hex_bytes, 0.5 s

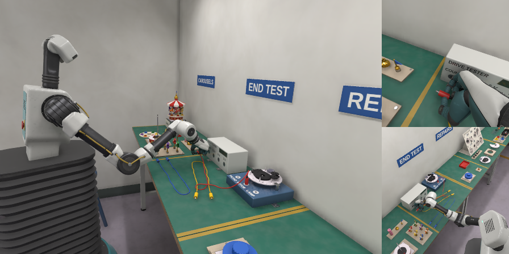R 54 451 1159, -13 92 37, 94 0 34, 3, tips 18 33 106, 18 58 108, 6 44 68, -10 41 60, -22 40 54. Base. Camera 1281, 1 25 97, 100 -3 0

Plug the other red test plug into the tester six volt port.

72B7B56C663F80DC0FFFB8008008008067F27FA8018137E78008027F17FB8007F4800800800
